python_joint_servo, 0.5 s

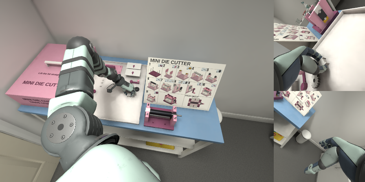R joints 139 105 58 119 71 1 -94, 389 -411 240, 2 -1 -100, 94 34 1, 81, tips 13 -10 103, 18 89 104, 4 90 105, -10 90 102. L joints 101 56 0 80 -29 -26 -99, 409 413 22, 1 0 -100, -56 83 0, 21, tips 13 -23 104, 17 -56 105, 4 -56 105, -10 -50 102. Torso joints 841. Base. Head 43 55. Camera 105 49 743, 41 39 -82, 69 -73 0
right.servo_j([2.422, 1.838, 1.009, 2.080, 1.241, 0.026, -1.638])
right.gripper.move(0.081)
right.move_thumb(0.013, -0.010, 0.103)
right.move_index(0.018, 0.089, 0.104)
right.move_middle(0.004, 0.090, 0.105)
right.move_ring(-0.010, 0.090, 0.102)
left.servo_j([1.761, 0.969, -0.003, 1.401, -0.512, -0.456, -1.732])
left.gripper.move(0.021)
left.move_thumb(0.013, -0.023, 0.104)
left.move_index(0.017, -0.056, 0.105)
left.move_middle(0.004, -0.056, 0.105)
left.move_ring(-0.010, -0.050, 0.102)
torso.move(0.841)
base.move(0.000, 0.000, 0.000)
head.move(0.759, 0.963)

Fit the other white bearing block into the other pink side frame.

right.servo_j([2.422, 1.837, 1.009, 2.078, 1.242, 0.025, -1.638])
left.servo_j([2.114, 0.924, -0.175, 1.683, -0.392, -0.366, -1.753])
left.gripper.move(0.006)
left.move_thumb(0.014, -0.034, 0.102)
left.move_index(0.017, -0.048, 0.103)
left.move_middle(0.004, -0.053, 0.104)
left.move_ring(-0.011, -0.051, 0.102)
head.move(0.758, 0.963)
